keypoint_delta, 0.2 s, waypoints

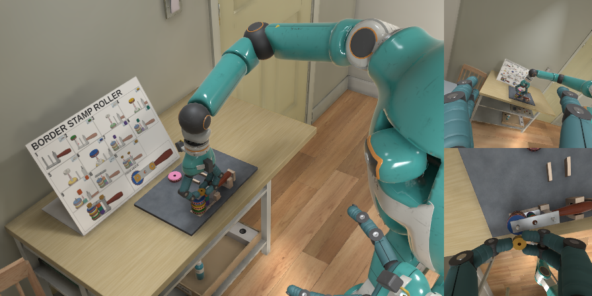R -99 916 971, -1 100 -1, 73 1 68, 11, tips 0 -15 129, 12 13 130, -12 13 130. L 124 601 501, -69 7 72, 63 -43 65, 126, tips 0 75 145, 12 -74 147, -12 -74 147. Base. Camera 993, -3 62 78, 100 5 0

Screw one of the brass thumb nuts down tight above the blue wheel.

R495500504508500508492500493t500503498i500497499m500496498 B500500500
